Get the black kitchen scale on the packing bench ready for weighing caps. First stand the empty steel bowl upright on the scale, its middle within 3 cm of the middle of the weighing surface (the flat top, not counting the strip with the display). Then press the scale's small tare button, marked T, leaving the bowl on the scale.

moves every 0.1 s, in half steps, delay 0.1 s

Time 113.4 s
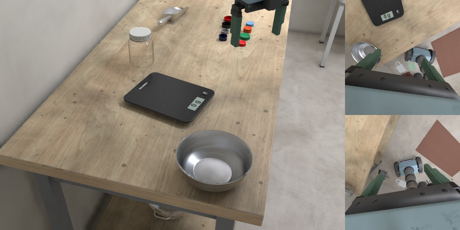C539 R633589516500600500589500546110e706546517 L548606452500600501588500547110e562539379

hold
L499506492499500502500
L499516477499500504486
L496532454495500509500
L491548428491500513469
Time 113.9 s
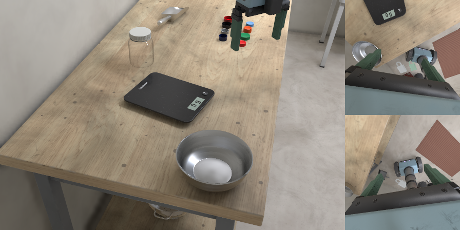C539 R633589516500600500589500546110e706546517 L548608448498600500588502547103e562540376

L491558417491500516500
L492560418490500518500e503556436
L492560424490500518483e516508455
L489566421490500518500e524470470
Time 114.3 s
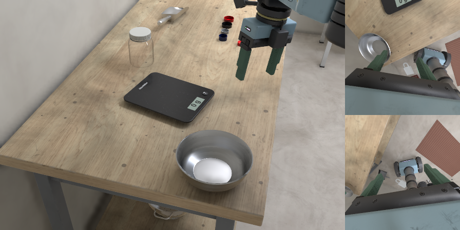C539 R633588516500600500589500546110e706546517 L546620431486599493587516546072e562551363

L488572417488500519490
L485574420490500518500
L483570434491500513500
L486554461495500509500
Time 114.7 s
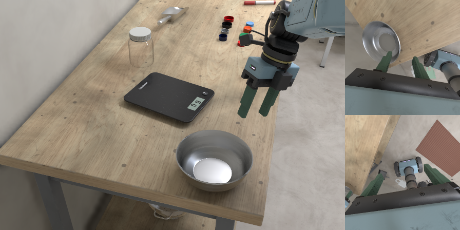C539 R633589516500600500589500546110e706546517 L543636414473595486584531545055e566545358

L492536482
L495516493
hold
hold
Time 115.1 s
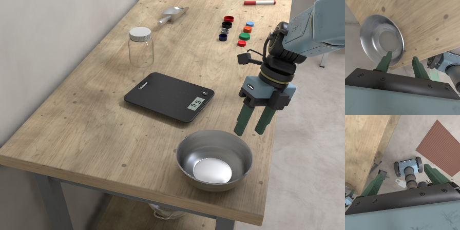C539 R633589516500600500589500546110e706546517 L541643410470594485583533544055e566547359

L496512499
L490528496498500499493
L484544494
L483554493500500500488
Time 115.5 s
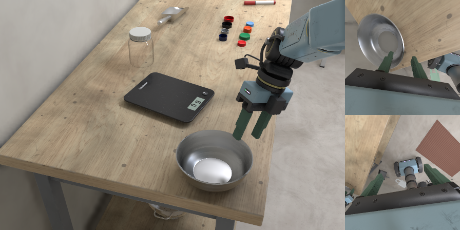C539 R633589516500600500589500546110e706546517 L540647410471594484583533544048e565549359

L484548494
L488534495
L494518498
hold
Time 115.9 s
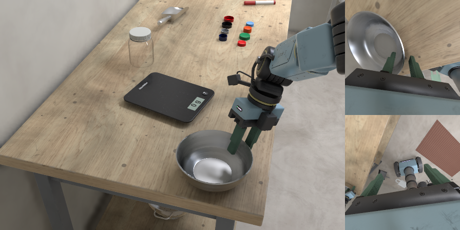C539 R633589516500600500589500546110e706546517 L537656408471594484583533544036e562557359

hold
L500498500500500500464
hold
hold
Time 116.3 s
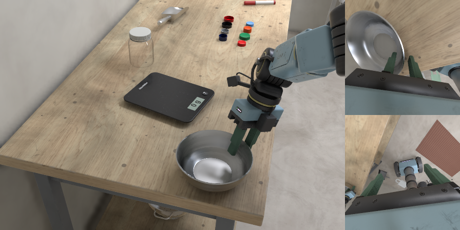C539 R633589516500600500589500546110e706546517 L537656408471594484583533544025e562558359

hold
hold
hold
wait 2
L500488500
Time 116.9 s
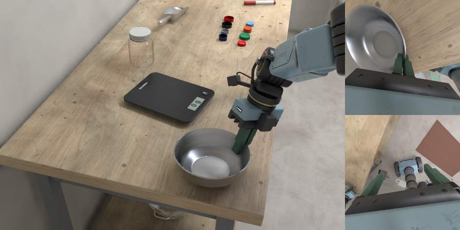C539 R633589516500600500589500546110e706546517 L537656408470594484583534544004e562557359

L500470503
L494442513500504500500
L489428528499508502500
L478440555499514502500
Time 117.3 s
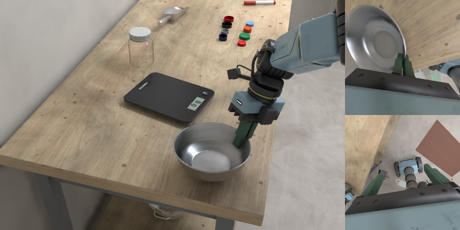C539 R633589516500600500589500546110e706546517 L536649409471594485584533543004e564553359

L467464577500518500500
L467484577500518500500
L472496566500514500500
L474500560500512503500
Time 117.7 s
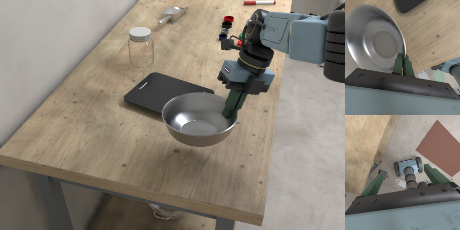C539 R632589516500600500589500546110e706546517 L530640424469594488589533533004e561565361

L470500570500514503500
L465500589500518500500e497602585
L462498600500522500500
L462496600500522503500
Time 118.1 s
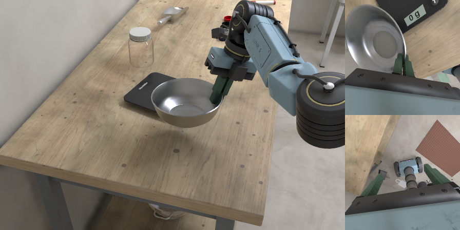C539 R633589516500600500589500546110e706546517 L524640439469595491592532523004e560597372

L462500600500522503500
L459502598500520503500
L462516589500514503500
L468532579502508504500
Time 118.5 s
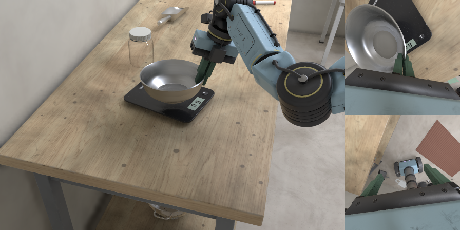C539 R633589516500600500589500546110e706546517 L516641460468595496594532508004e560604395

L479538551
L488534519
L495522503502500501500
hold
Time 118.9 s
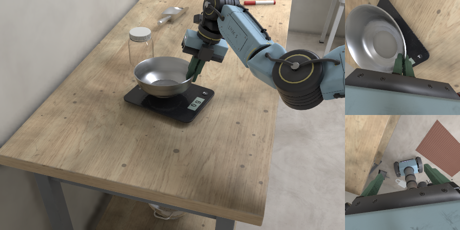C539 R633589516500600500589500546110e706546517 L511648472467594498594533504004e562606407

hold
hold
hold
hold
L500502500
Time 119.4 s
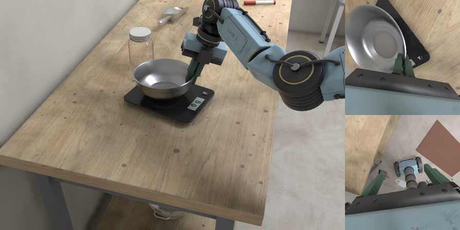C539 R633589516500600500589500546110e706546517 L511649472467594498594533505004e562606407

L500504500
L500508500
L500508500
L500508500
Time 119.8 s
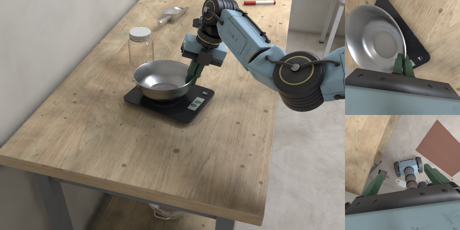C539 R633589516500600500589500546110e706546517 L511650472467594498594533505004e563606407

L500508500
L501510498
L500498500
hold
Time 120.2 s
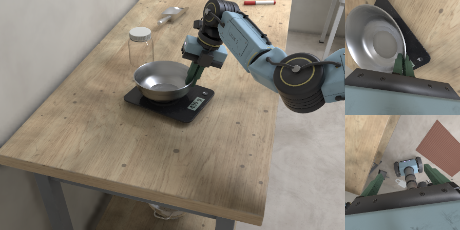C539 R633589516500600500589500546110e706546517 L511651472466594499594534505004e563607406

L500498500
hold
hold
hold
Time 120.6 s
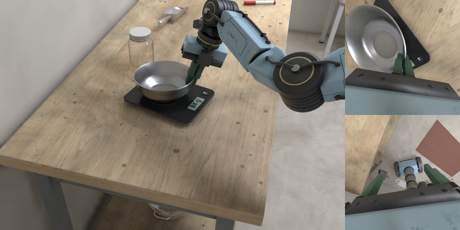C539 R633589516500600500589500546110e706546517 L511651472467594498594533505004e563607407

L498500499500500500530
hold
hold
hold
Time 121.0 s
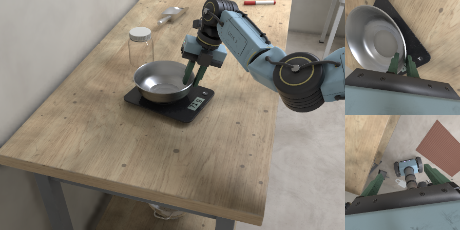C539 R633589516500600500589500546110e706546517 L511651471467594498594533505027e563607407

hold
hold
hold
hold
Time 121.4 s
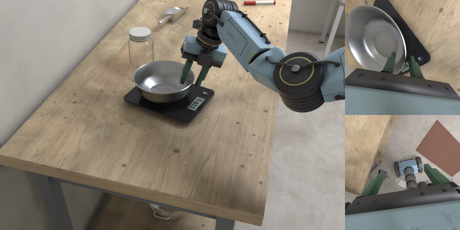C539 R633589516500600500589500546110e706546517 L511651471467594498594533505034e563607407

L504488501
L510472501
L521452500501500490500
L533444502502500480465
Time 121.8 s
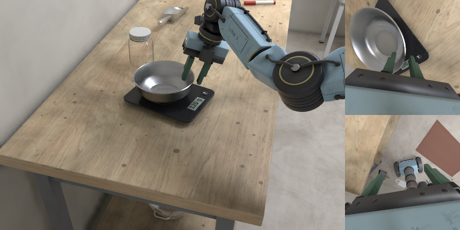C539 R633589516500600500589500546110e706546517 L512647471468595498595532505034e562606406

L543472506503500476500
L546518508501500474500
L527554505502500480500
L504570501501500487500
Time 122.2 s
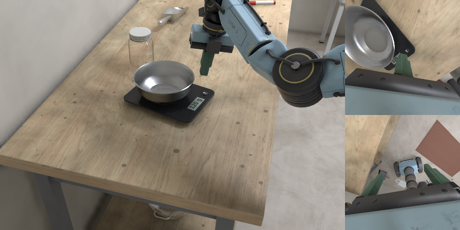C539 R633589516500600500589500546110e706546517 L521644473485599500599515505000e562605408

L498560499
L497538500
L497518500500500500500
L500506500
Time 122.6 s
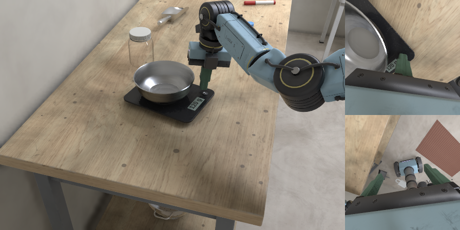C539 R633589516500600500589500546110e706546517 L521656473489599500599511505000e564608409

hold
L500500500
hold
L500504500
L500508500
L500510500
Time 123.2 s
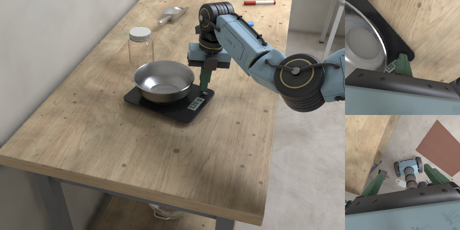C539 R633589516500600500589500546110e706546517 L521656473489599500599511505000e564609409

L500508500
L500508500
L500510500
L500510500
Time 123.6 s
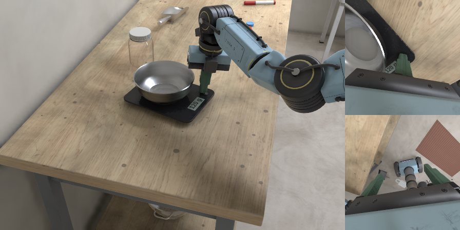C539 R633589516500600500589500546110e706546517 L521658473489599500599511505000e565609409

L500510500
L500512500
L500500500
hold
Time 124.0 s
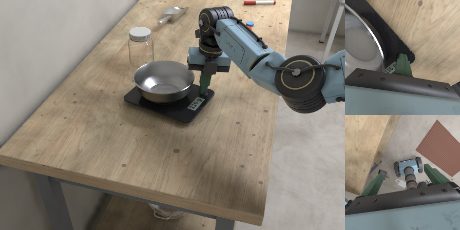C539 R633588516500600500589500546110e706546517 L521659473489599500599511505000e565610409

hold
hold
hold
hold
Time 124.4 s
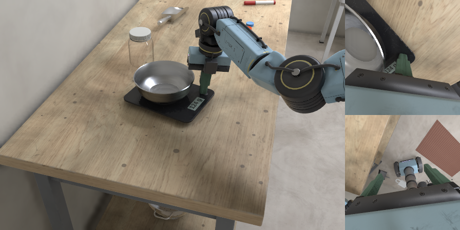C539 R633589516500600500589500546110e706546517 L521659473489599500599511505000e565610409

L503484500
L503470500
L503476500
L502490501
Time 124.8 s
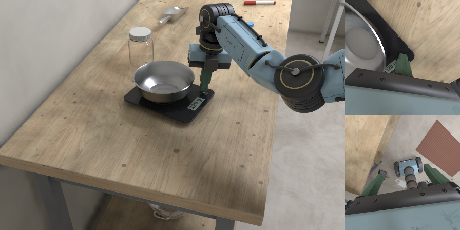C539 R633589516500600500589500546110e706546517 L521656473489599500599511505000e564609409

hold
hold
L501484498
L503464500
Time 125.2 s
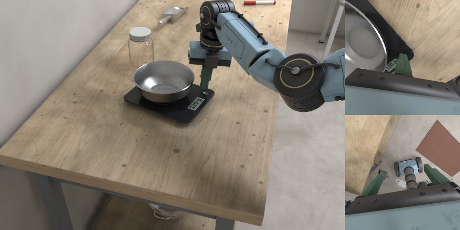C539 R633589516500600500589500546110e706546517 L521654473489599500599511505000e564608409

L506436500
L510414501500500500540
L510400501500500500540
L511404499500500500540e482454503
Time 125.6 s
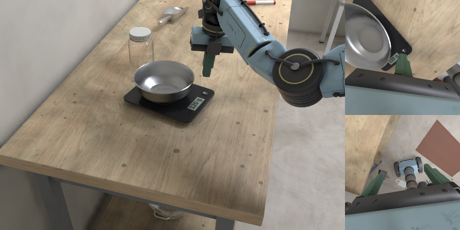C539 R633589516500600500589500546110e706546517 L522641473489599500599511505000e562605409

L508426499500500500540e481452497
L504454498500500500540e486462495
L503478500498500499540e493478499
L500494500498500499540
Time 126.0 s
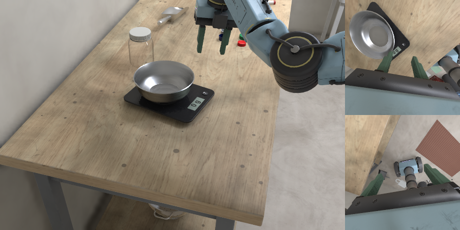C539 R633589516500600500589500546110e706546517 L524625473488599500599512505058e559596408

L500502500501500498538
L500502500
L500500500500500500500
hold
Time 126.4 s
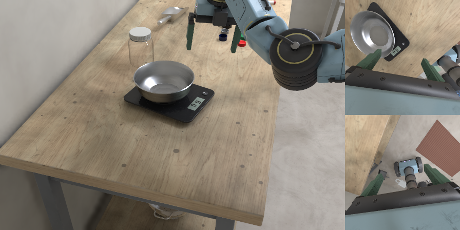C539 R633589516500600500589500546110e706546517 L524625473489599500599511505110e558595408

hold
hold
hold
hold
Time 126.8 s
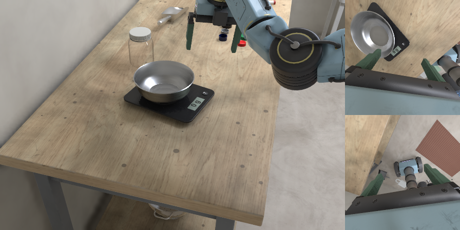C539 R633589516500600500589500546110e706546517 L524624473489599500599511505110e558595408

hold
hold
hold
hold
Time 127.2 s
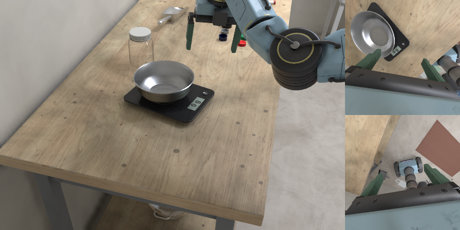C539 R633589516500600500589500546110e706546517 L524625473489599500599511505110e558595408

hold
hold
hold
hold
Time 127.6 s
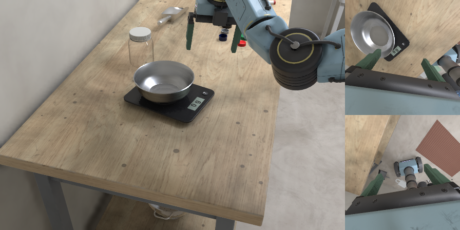C539 R633589516500600500589500546110e706546517 L524625473489599500599511505110e558595408

done
